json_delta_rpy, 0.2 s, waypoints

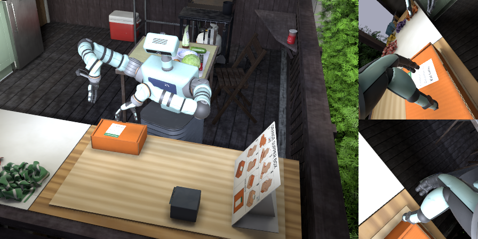R 503 -227 171, 57 16 -81, -74 -34 -58, 55, tips 13 6 105, 18 74 106, 3 73 106. L 516 13 144, 1 0 -100, -51 86 0, 77, tips 13 6 104, 18 -83 106, 3 -84 105. Base. Camera 1849 991 1263, -74 -38 -56, -48 88 4

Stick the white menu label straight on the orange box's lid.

{"right": {"position": {"x": -0.3, "y": 1.3, "z": 0.1}, "rotation": {"roll": -0.1, "pitch": 0.0, "yaw": 0.0}, "grip": 1.00, "thumb": {"thumb_x": 0.0, "thumb_y": -17.0, "thumb_z": -1.0}, "index": {"index_x": 0.0, "index_y": 15.0, "index_z": -1.0}, "middle": {"middle_x": 0.0, "middle_y": 17.0, "middle_z": 0.0}}, "left": {"position": {"x": -15.5, "y": 50.0, "z": 15.7}, "rotation": {"roll": 0.0, "pitch": 0.5, "yaw": 7.0}, "grip": 1.00, "thumb": {"thumb_x": -0.3, "thumb_y": 4.7, "thumb_z": -0.4}, "index": {"index_x": 0.0, "index_y": -6.0, "index_z": -1.0}, "middle": {"middle_x": 0.2, "middle_y": -6.2, "middle_z": -0.1}}, "base": {"forward": -0.2, "left": -0.2, "turn_left": -0.1}}
